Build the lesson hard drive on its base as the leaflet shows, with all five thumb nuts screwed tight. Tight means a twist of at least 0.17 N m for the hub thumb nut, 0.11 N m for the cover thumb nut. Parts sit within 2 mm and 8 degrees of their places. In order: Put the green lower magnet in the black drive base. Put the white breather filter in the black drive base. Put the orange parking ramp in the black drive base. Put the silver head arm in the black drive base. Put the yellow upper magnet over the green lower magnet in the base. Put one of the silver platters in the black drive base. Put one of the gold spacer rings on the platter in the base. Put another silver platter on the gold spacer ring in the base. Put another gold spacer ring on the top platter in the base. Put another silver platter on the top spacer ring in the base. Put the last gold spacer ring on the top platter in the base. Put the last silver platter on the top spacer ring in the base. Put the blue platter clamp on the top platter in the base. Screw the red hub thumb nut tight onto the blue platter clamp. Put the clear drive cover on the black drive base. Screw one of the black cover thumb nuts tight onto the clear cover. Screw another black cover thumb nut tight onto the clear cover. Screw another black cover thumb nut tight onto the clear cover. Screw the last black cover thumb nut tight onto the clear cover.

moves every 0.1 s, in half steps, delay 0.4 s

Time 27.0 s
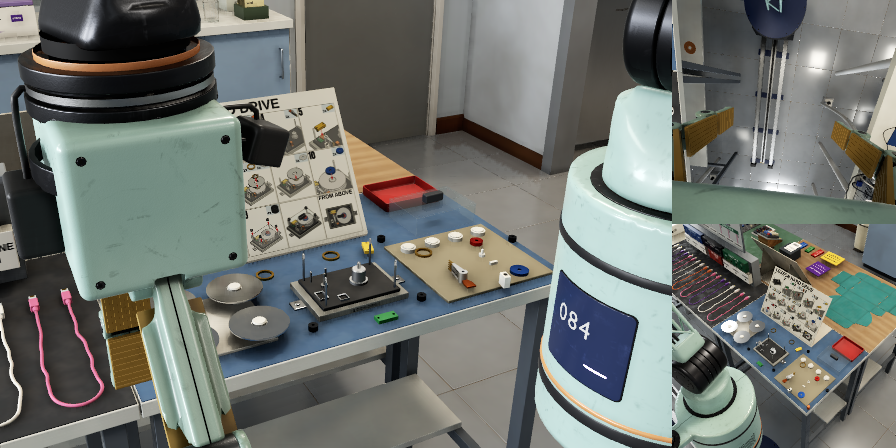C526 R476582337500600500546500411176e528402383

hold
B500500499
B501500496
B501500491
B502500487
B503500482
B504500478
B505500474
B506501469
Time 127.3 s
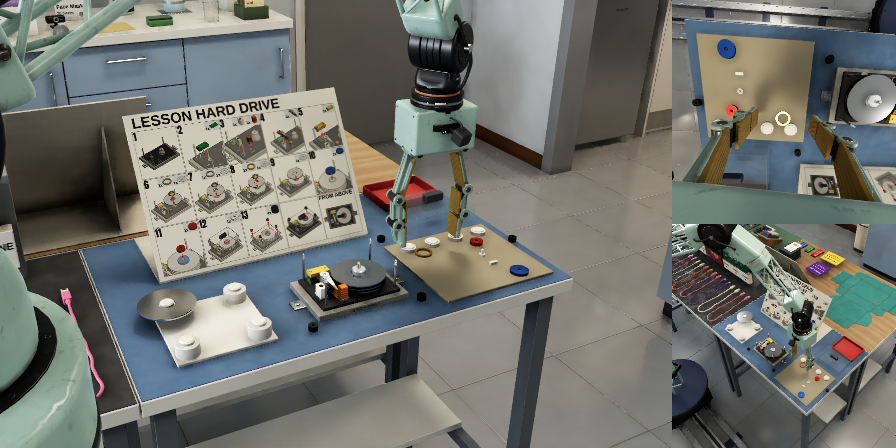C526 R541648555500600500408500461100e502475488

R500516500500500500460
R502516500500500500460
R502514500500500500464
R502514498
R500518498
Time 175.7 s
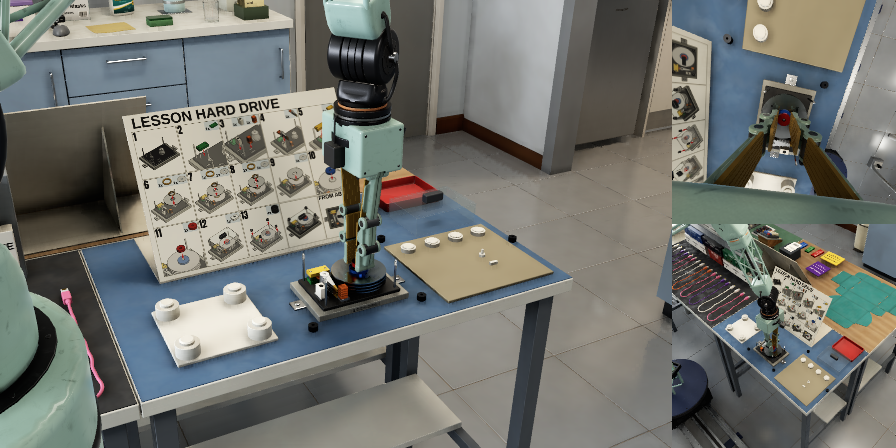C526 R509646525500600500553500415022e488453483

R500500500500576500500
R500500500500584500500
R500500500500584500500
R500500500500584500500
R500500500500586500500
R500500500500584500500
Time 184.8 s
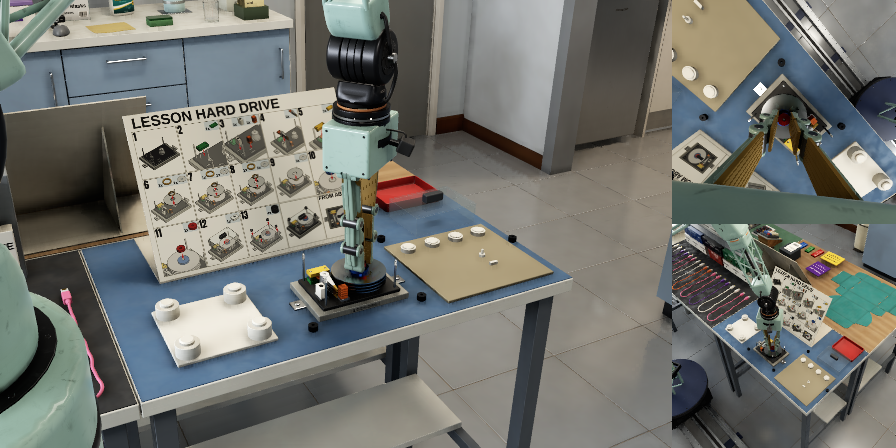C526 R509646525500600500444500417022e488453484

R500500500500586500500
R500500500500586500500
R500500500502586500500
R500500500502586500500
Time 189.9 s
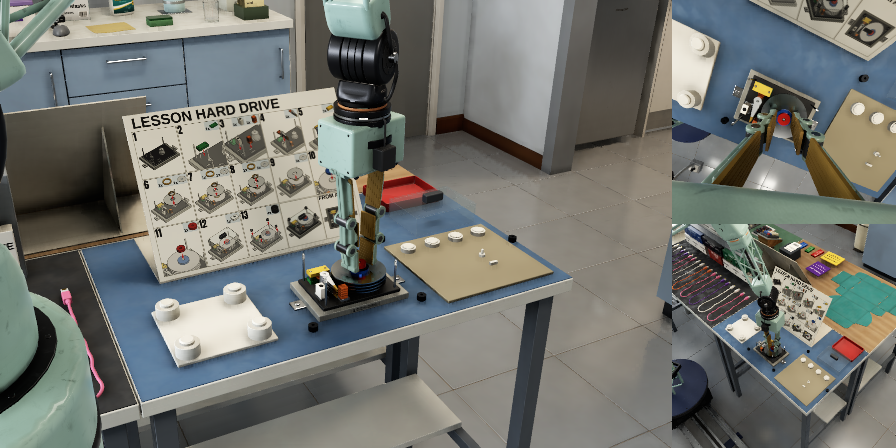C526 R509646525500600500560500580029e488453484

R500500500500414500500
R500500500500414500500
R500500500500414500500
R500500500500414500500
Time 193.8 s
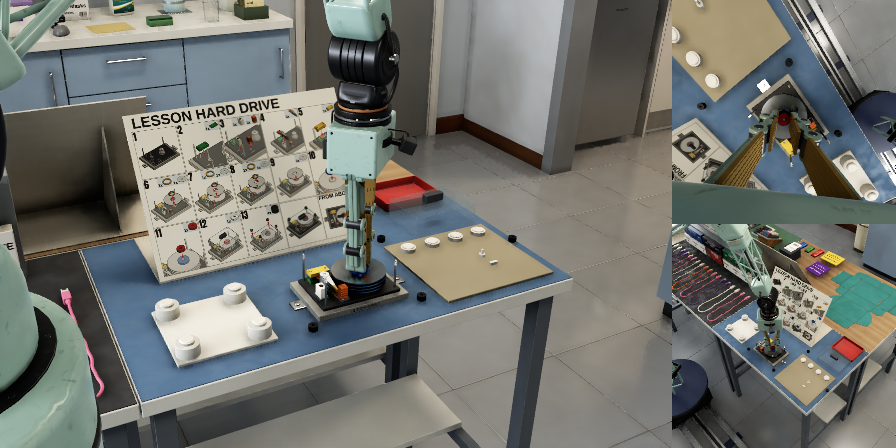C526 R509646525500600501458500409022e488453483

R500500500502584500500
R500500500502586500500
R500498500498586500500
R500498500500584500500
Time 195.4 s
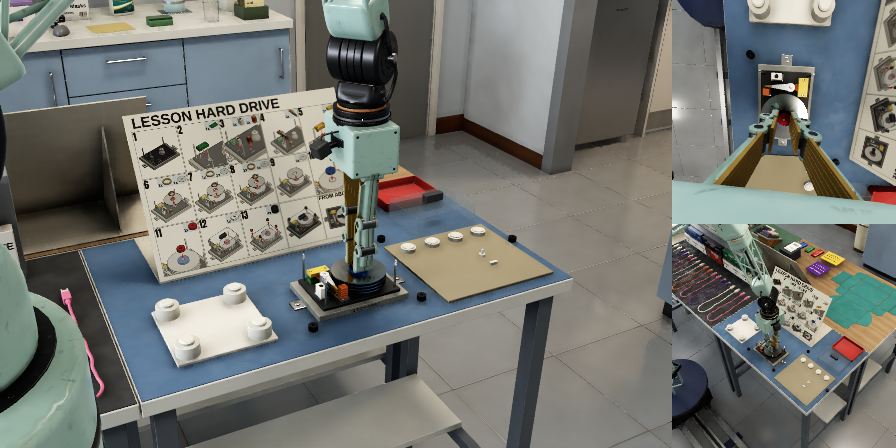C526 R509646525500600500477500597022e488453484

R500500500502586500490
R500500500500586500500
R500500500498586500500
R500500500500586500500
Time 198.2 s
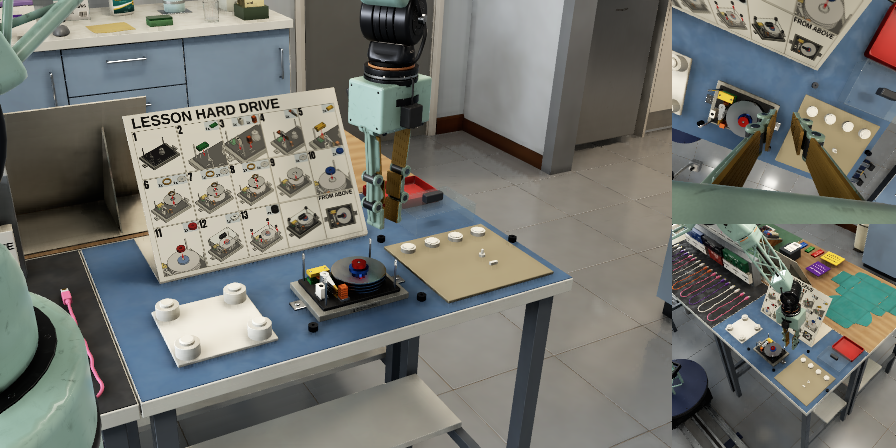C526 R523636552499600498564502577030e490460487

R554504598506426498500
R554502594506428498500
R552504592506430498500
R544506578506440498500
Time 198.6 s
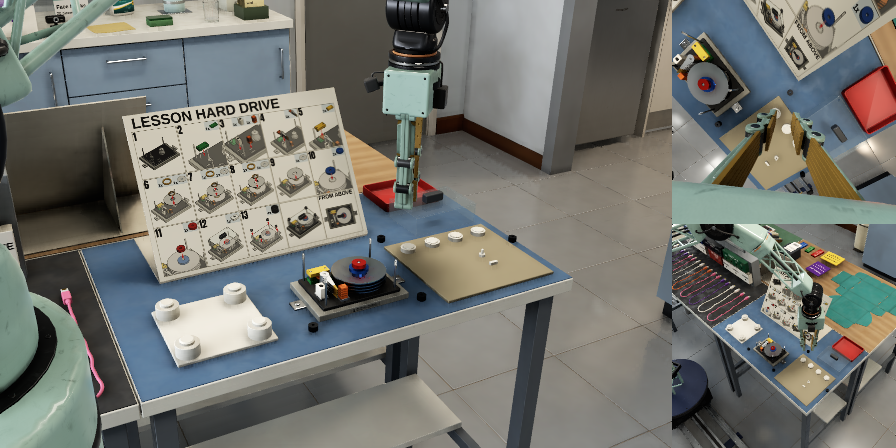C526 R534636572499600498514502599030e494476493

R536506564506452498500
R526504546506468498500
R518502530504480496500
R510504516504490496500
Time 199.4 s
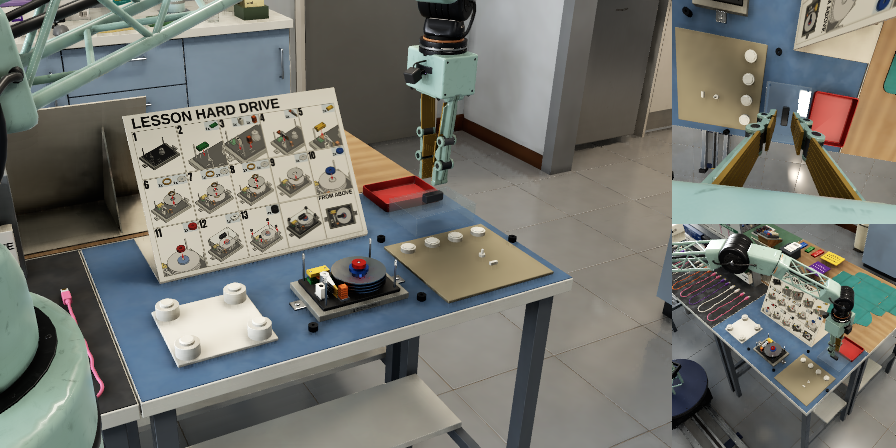C526 R548636597500600499449501586030e498507501

hold
hold
R502510502500502500496
R502520502
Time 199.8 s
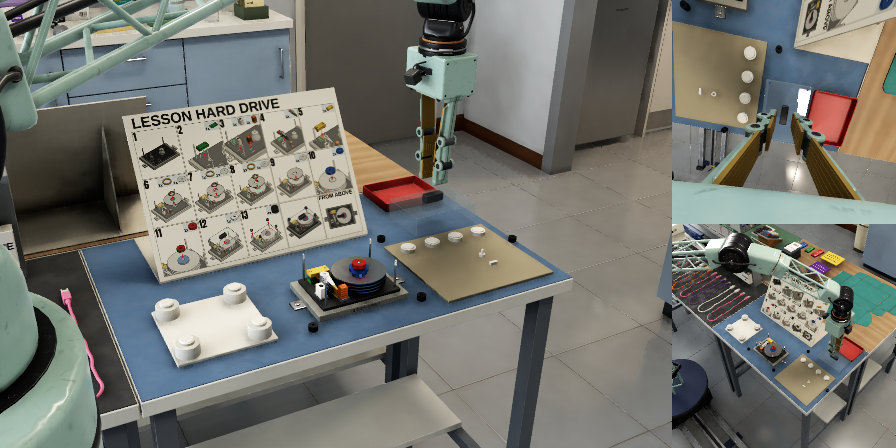C526 R548636597500600500449500586030e498506501

R502532504500502500500
R502534502
R500534502
R500530502
R500522500
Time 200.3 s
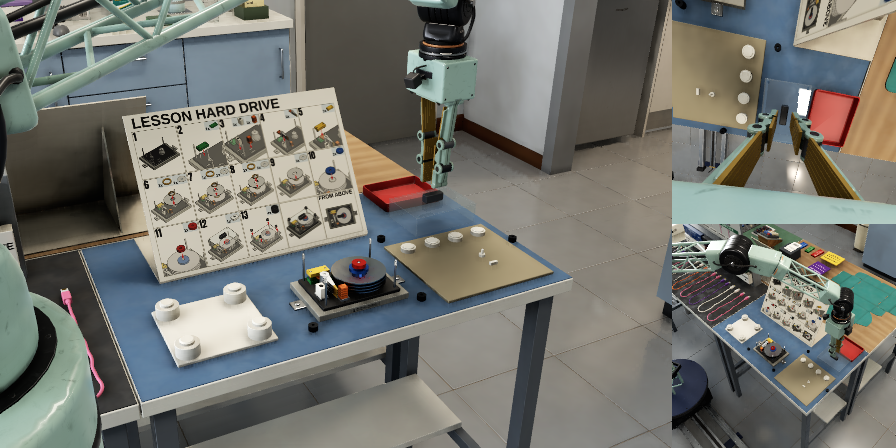C526 R548639598500600500450500587026e498508501

R500520500
hold
R500502500
hold
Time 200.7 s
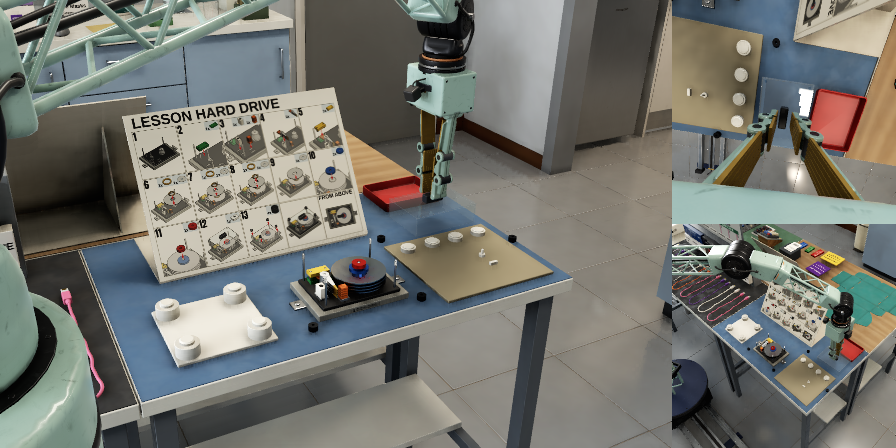C526 R548645598500600500450500587026e498513502

hold
R500500500500502500474
R500500500
R500500500500500500500
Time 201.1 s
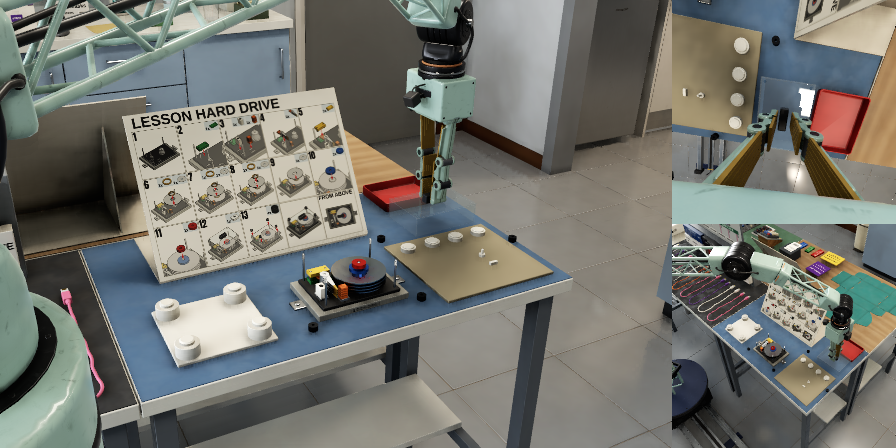C526 R548647598500600500450500587026e498515502

hold
hold
hold
R500484500
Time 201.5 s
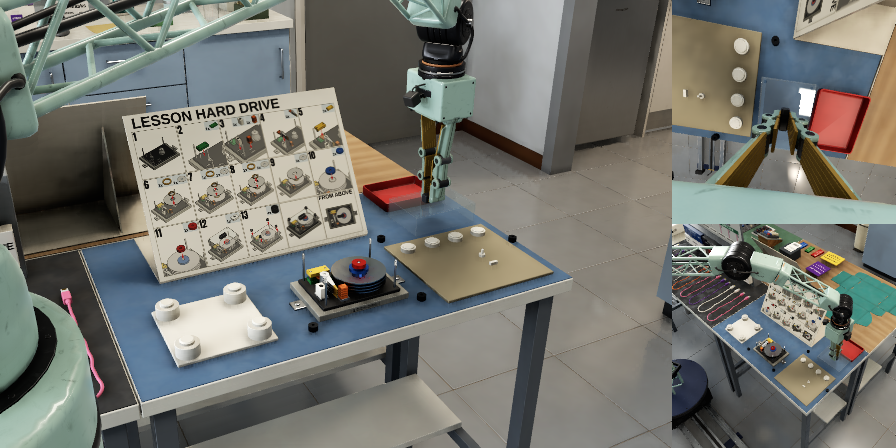C526 R548647598500600500451500587015e499515502

R500462500
R500432500
R496416494
R484420474
R470432450
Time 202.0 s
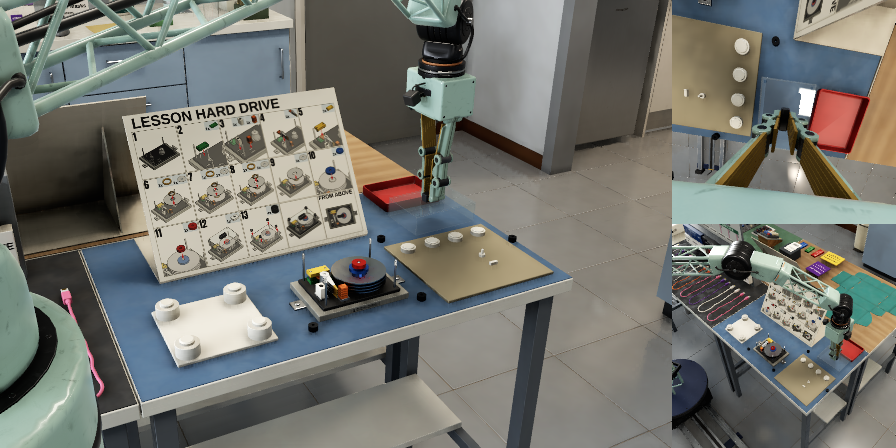C526 R548644598500600500451500587015e498512502

R458452430
R450464418498502502500
R446478408
R442484402
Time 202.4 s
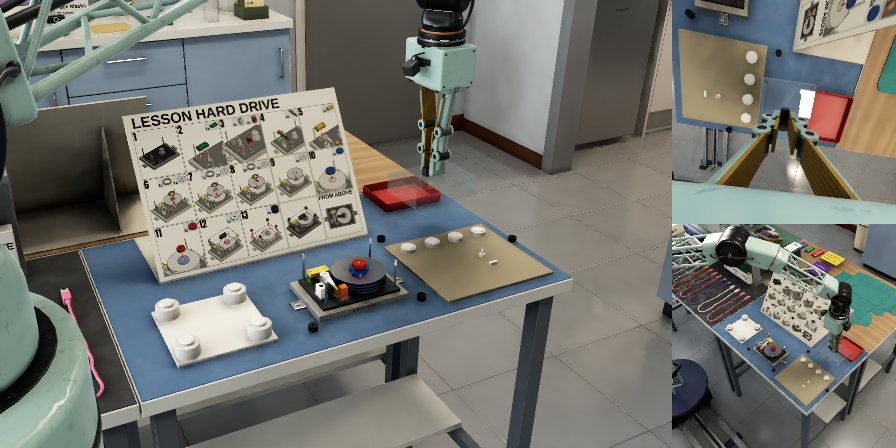C526 R545629593501600501451499587015e496491498

R440490400
R438494400492502504500
R440498400
R440498400
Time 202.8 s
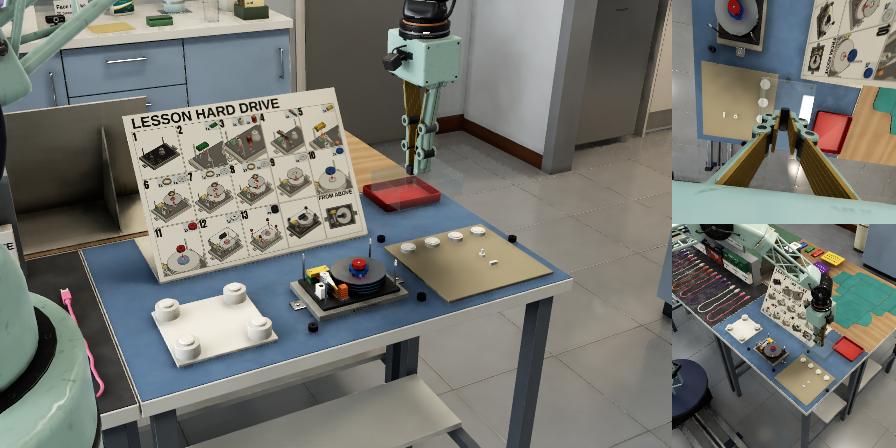C526 R536624577501600503451498587015e493471491

R438498398494502502500
R438500400
R440502402
R442502404
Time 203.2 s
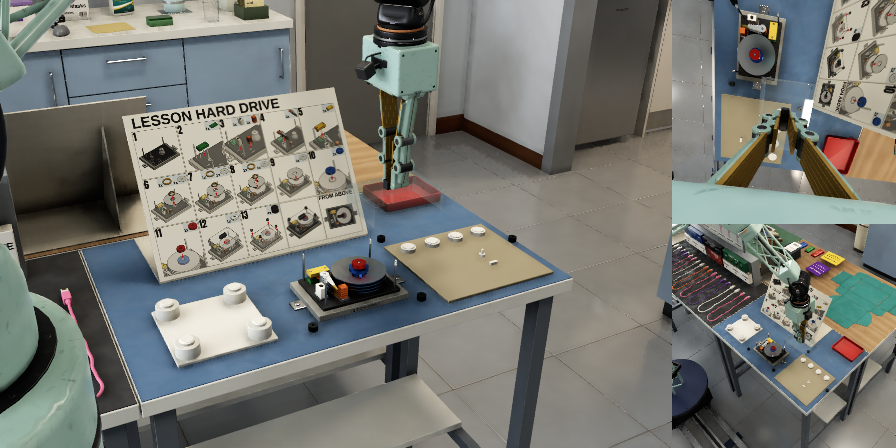C526 R524623556501600502452499588015e488453484

R450506416496502504500
R462512436
R478520462
R490524484
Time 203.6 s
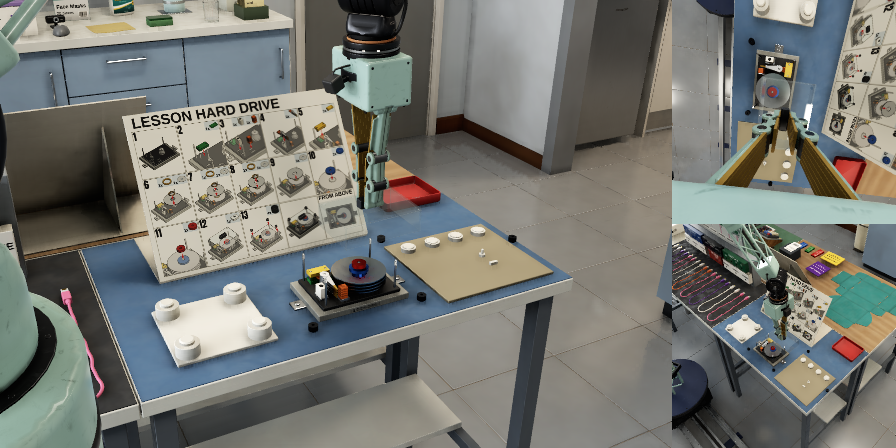C526 R511623533502600502453499588015e482437475

R498518496
hold
R500500500
hold
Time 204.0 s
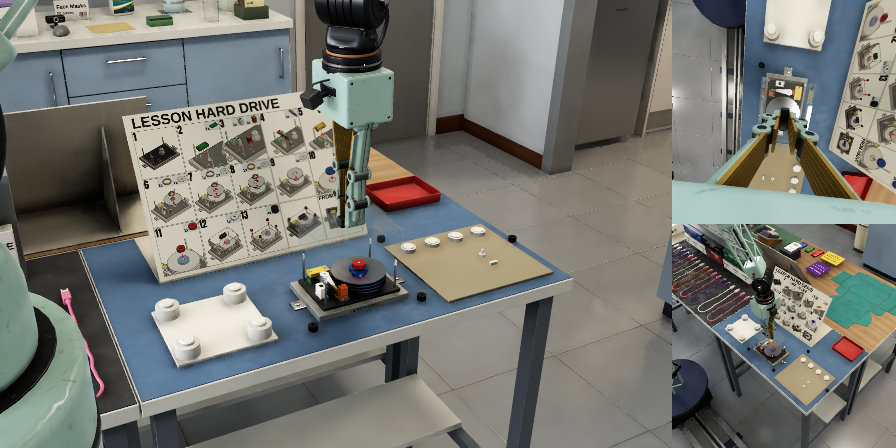C526 R505625523501600501454499589015e481435474

hold
hold
hold
R500510502
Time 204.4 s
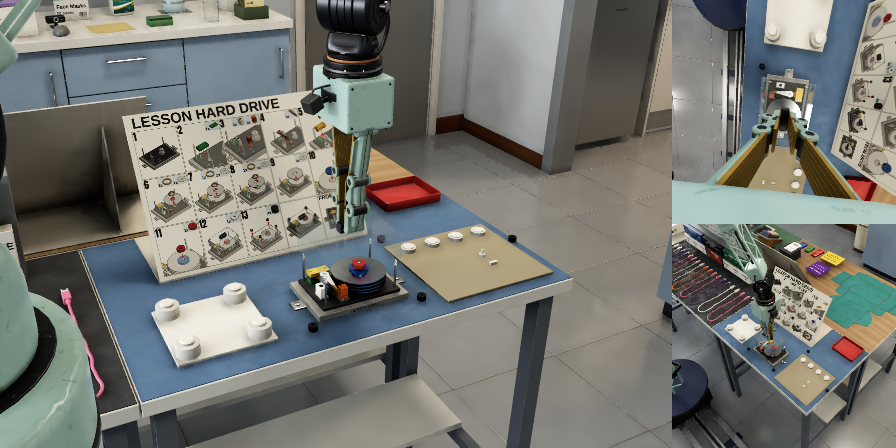C526 R505627523500600500454500589015e482437475

R500522502500498500500
R500540502
R500550502
R500544502
R500530500
R500518498
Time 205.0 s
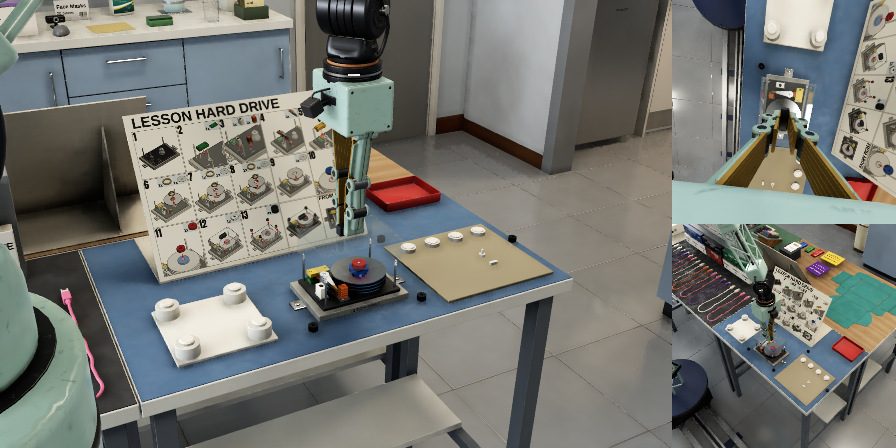C526 R505630523500600500453500588015e483441477

R500516500
R500518500
R500518500
R500512500
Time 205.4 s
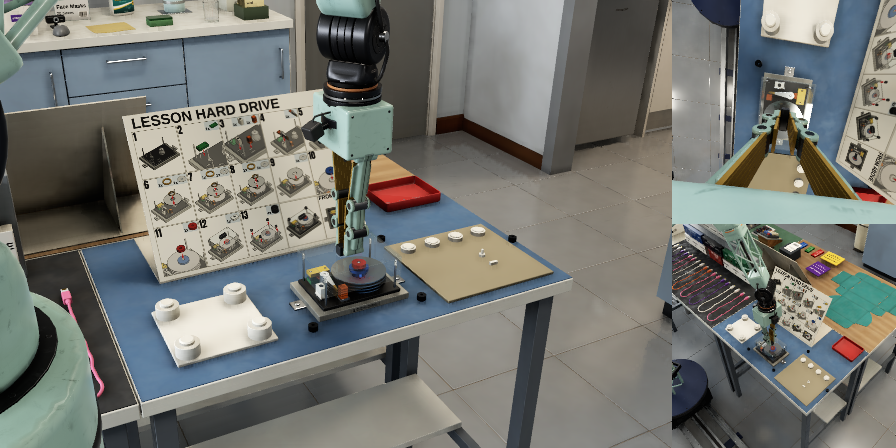C526 R505638523500600500453500588015e484446481

hold
hold
R500502500500500500514
R500502500500500500511
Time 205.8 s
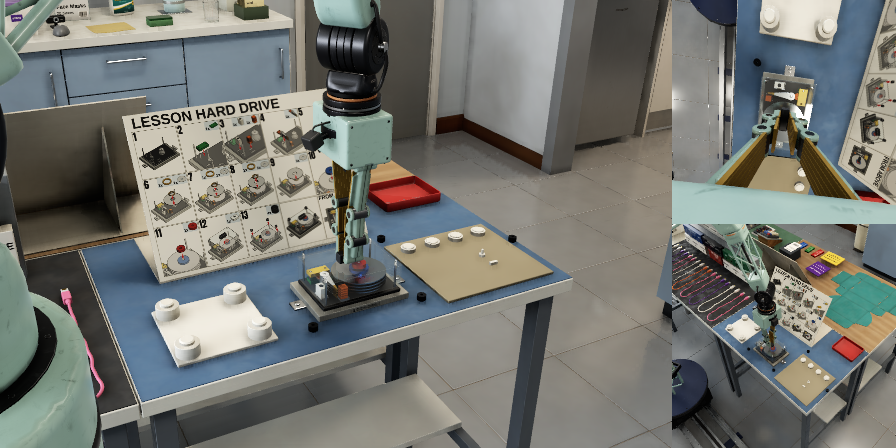C526 R505642523500600500453500588015e485449482

hold
hold
hold
hold
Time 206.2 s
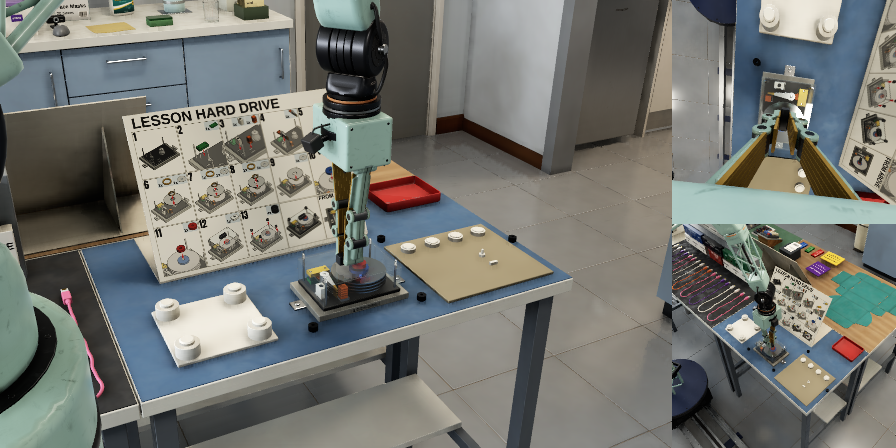C526 R505642523500600500453500588015e485449482

R500490500
R500474500
R498460496500494500500
R494456488498486500500
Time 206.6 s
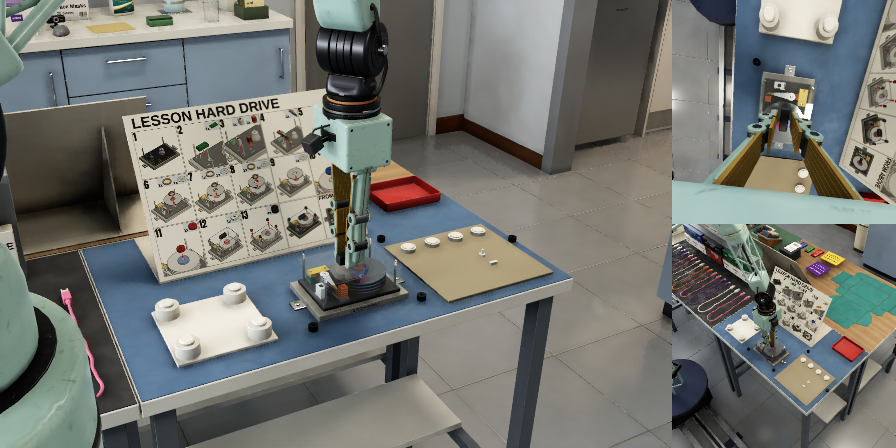C526 R505642523500600500453500588026e485449482

R484464468498468500500
R472474444500444500500
R464486428500426500500
R460496422498418500500
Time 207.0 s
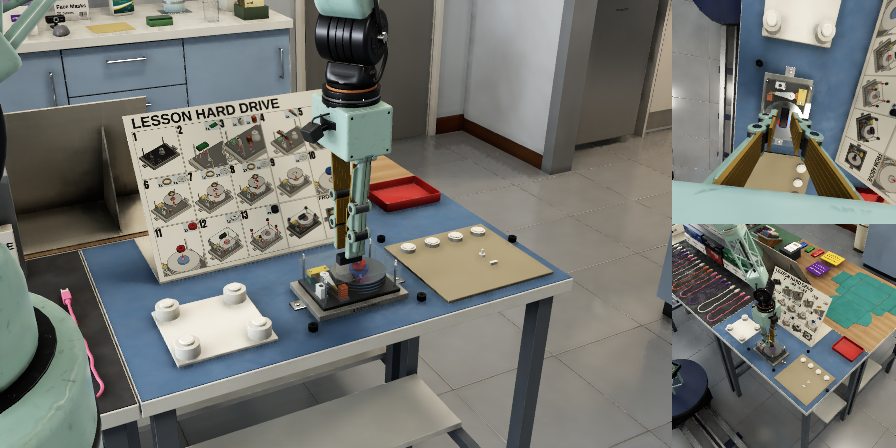C526 R505636522500600500449500586026e483443479

R460512422496418502500
R460530422496420502500
R468550434498432502500
R476566456498454500500
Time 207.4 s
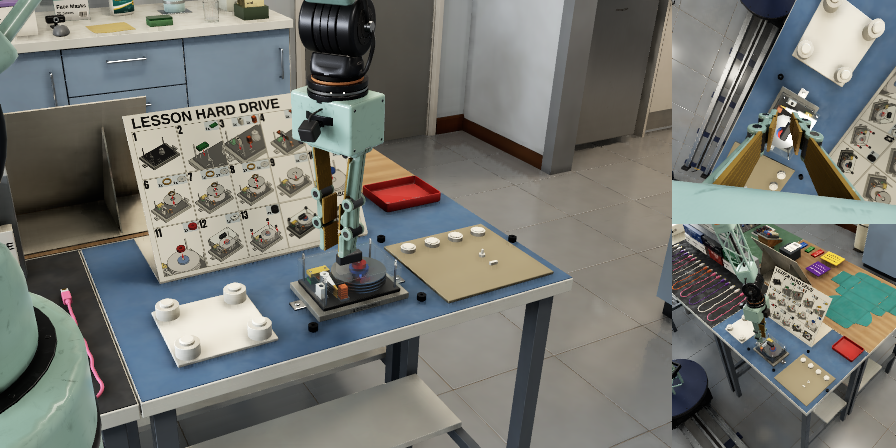C526 R499632511501600501419500559026e481437475

R490566478498476500500
R496550492
R500528498498498502500
R500510500
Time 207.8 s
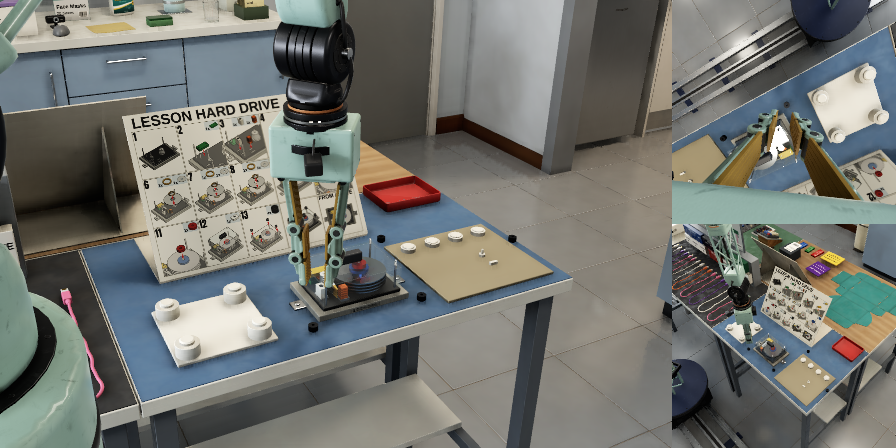C526 R492641496501600501400500508026e483440477

hold
hold
hold
hold
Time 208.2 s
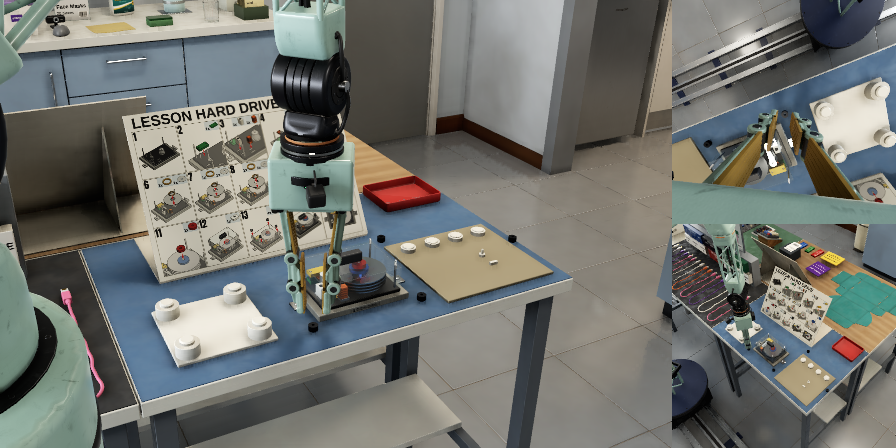C526 R491648495500600500400500503026e484446481

R498514498
R498528500
R498538500
R498536500
R498532498
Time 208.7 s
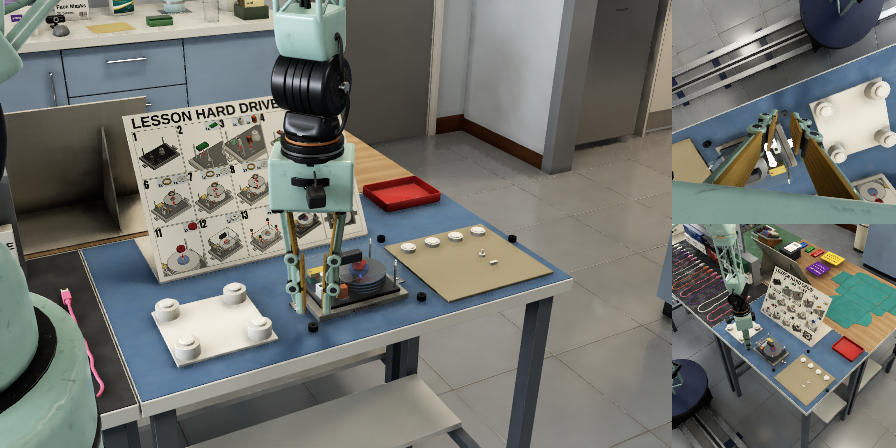C526 R491648495500600500400500503026e485447481

R500524500
R500512500
hold
hold
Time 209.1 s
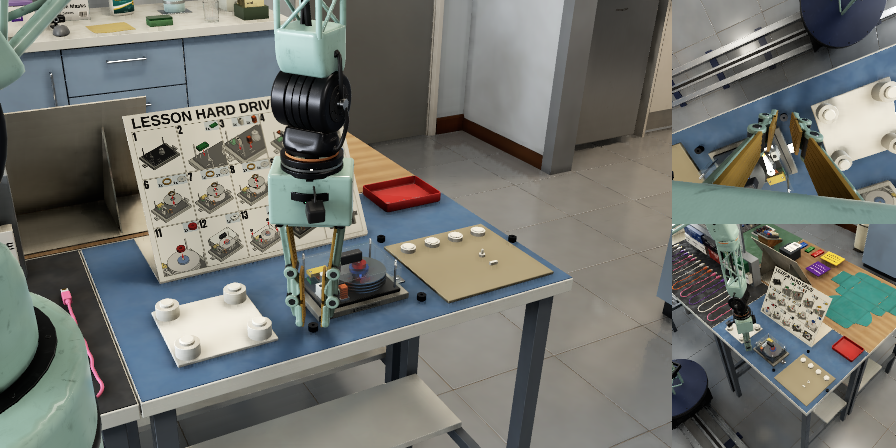C526 R491656494500600500400500503026e486454485

hold
R500500500500500500474
hold
hold
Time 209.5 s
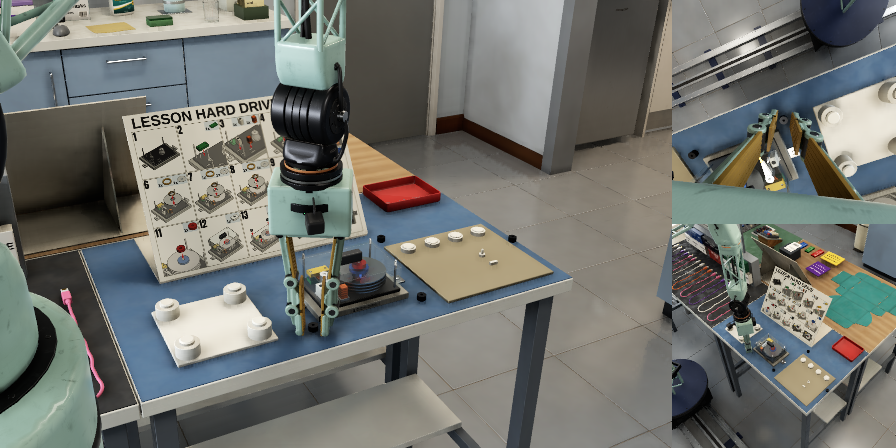C526 R491658494500600500400500503026e487456486

hold
hold
hold
hold
hold
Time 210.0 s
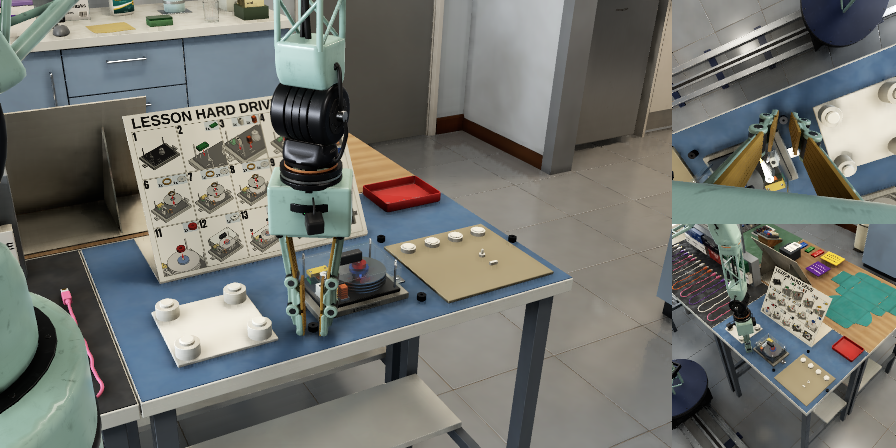C526 R491658494500600500400500503014e487456486

R502486500
R502466500
R502436500500496500500
R504416504500490500500
R516416512498466500500
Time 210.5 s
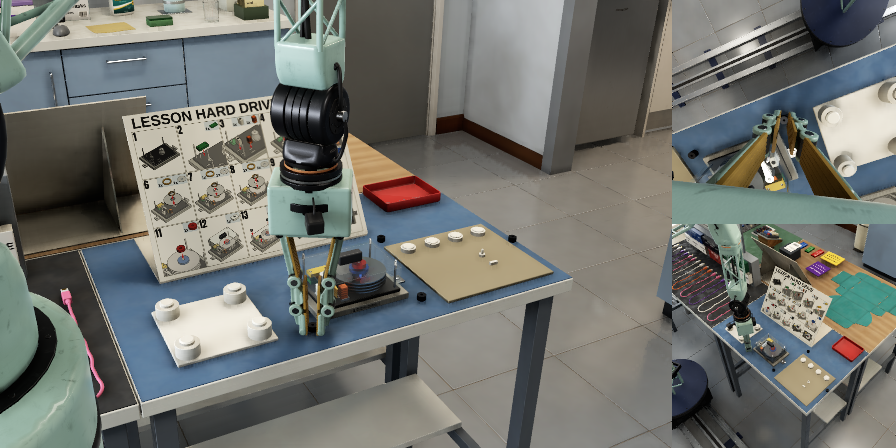C526 R491658495500600500400500503013e486455486

R530432522498442502500
R540458532498426502500
R542474534498420500500
R544488534500418500500
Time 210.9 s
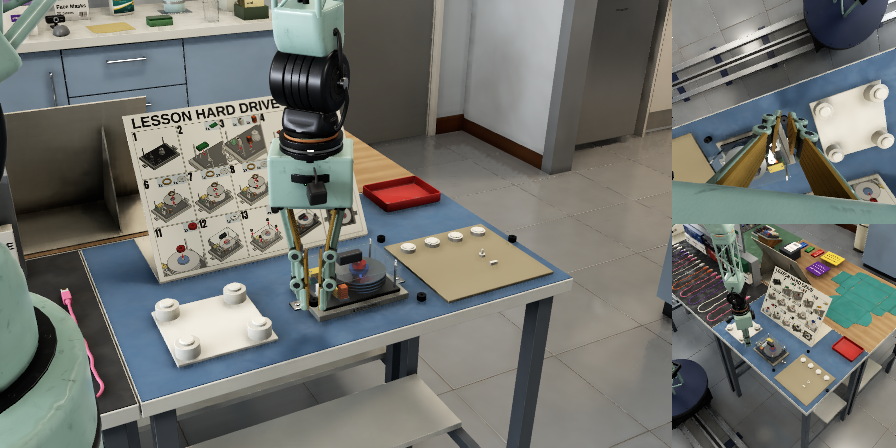C526 R492642495501600501400501493013e483441478

R544498532502420498500
R544500532502418498500
R542500532502418498500
R542500532502418498500
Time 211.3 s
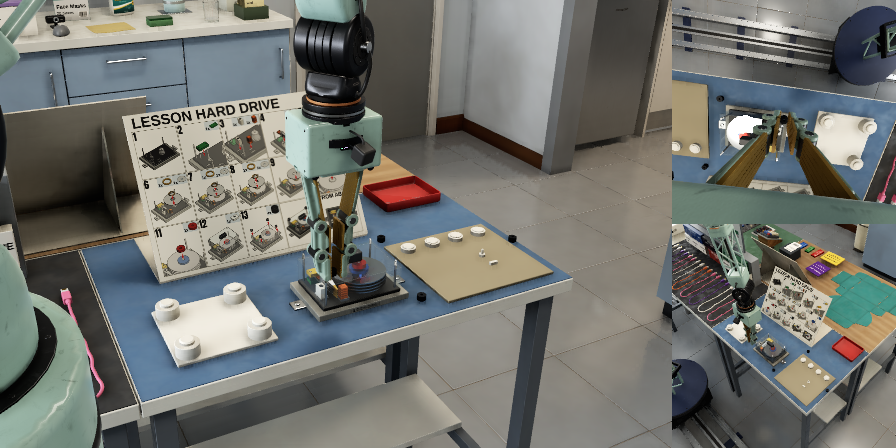C526 R500636502499600499419499442013e485438474

R542500532502418498500
R542500532502420498500
R542500532502420500500
R542502532502420500500
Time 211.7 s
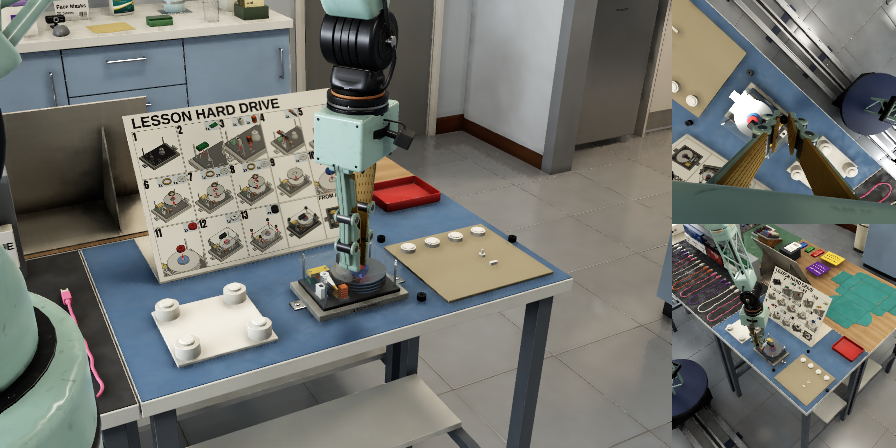C526 R509636509499600499466499406013e489440474

R540504532502420498500
R536506528502428498500
R532508524502440498500
R522512516502460498500
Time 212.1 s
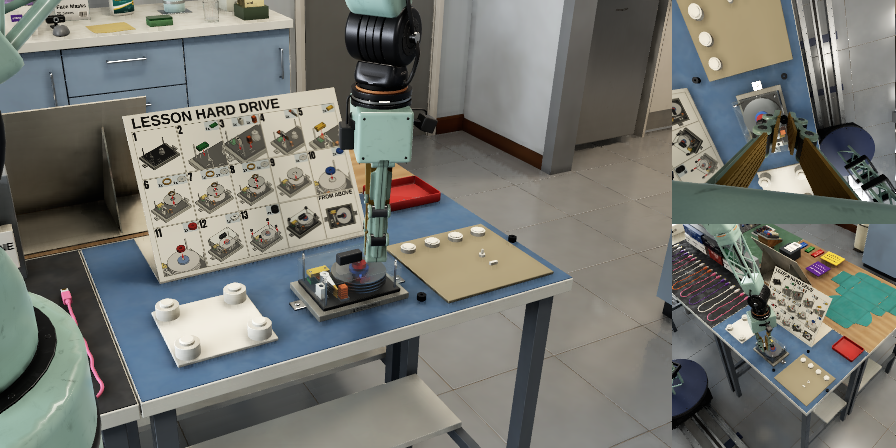C526 R517636515499600499517500401013e492443474

R512514508502478498500
R504508502502490498500
hold
R500500500
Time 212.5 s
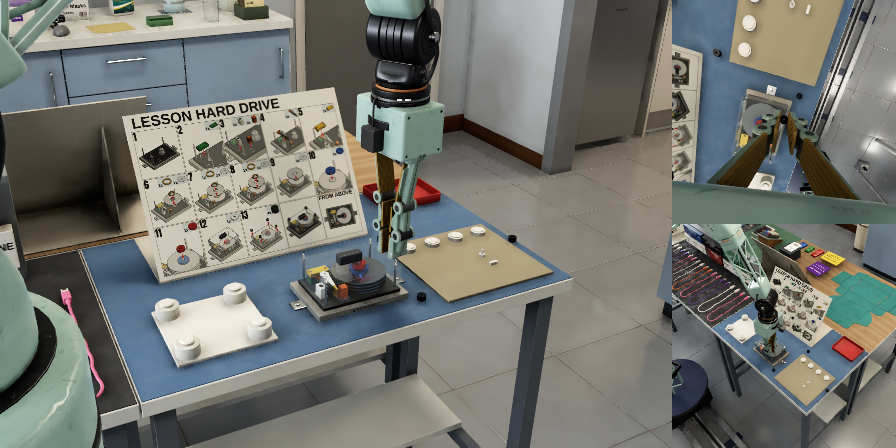C526 R524638521499600499563500422013e496448475

hold
hold
hold
hold
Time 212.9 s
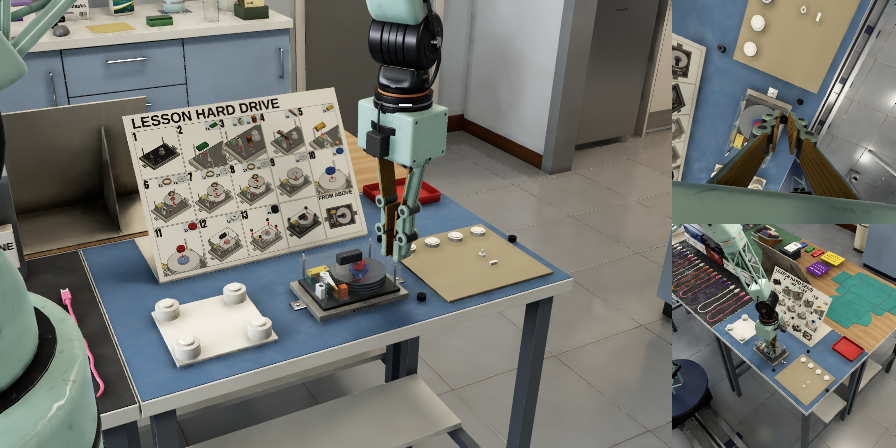C526 R524639521500600500566500425013e497448476

R500504500
R500508500
R500510500
R500512500
R500512500
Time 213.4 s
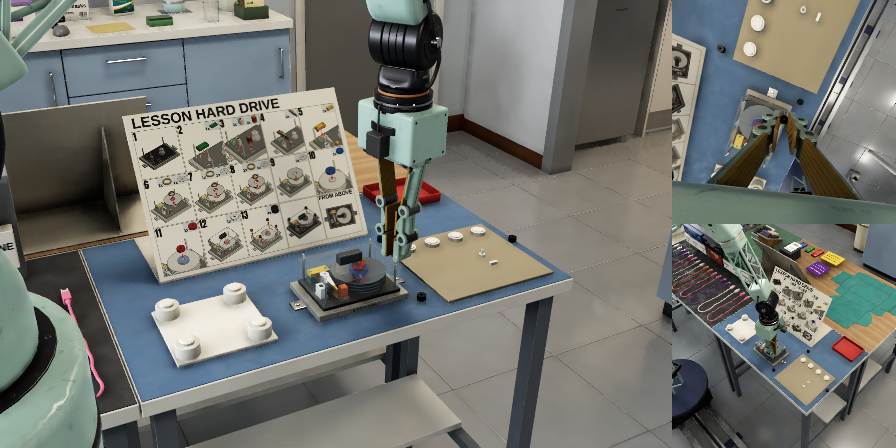C526 R525639521500600500566500425013e497449476

R500514500
R500510500
hold
hold
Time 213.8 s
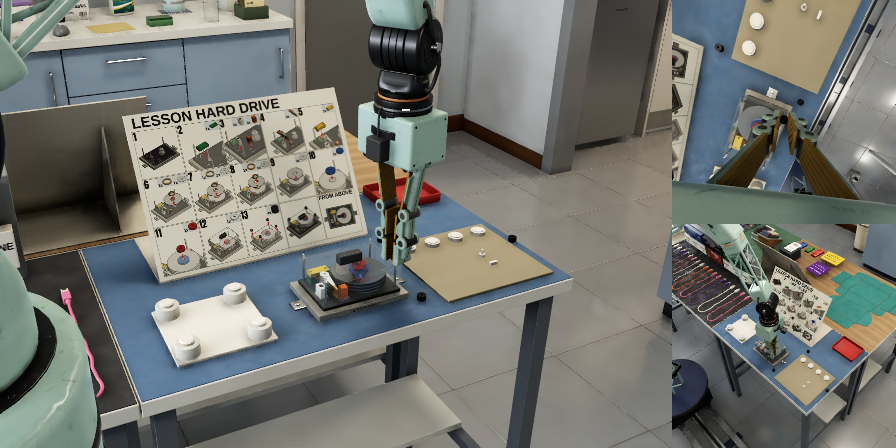C526 R525641521500600500566500425013e497450477

R500502500500534500500
R500502500500568500500
R500502500500584500500
R500502500500584500500
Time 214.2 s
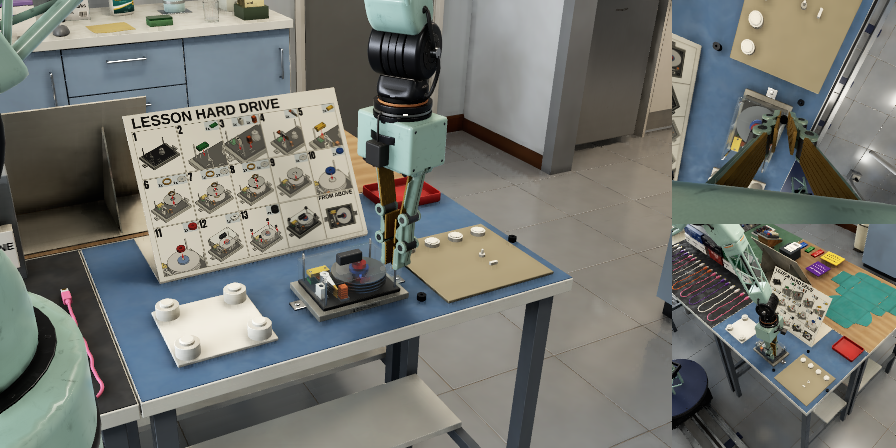C526 R524642521500600500566500425013e497451477

R500502500500584500500
R500500500500584500500
R500500500500584500500
R500500500500582500500
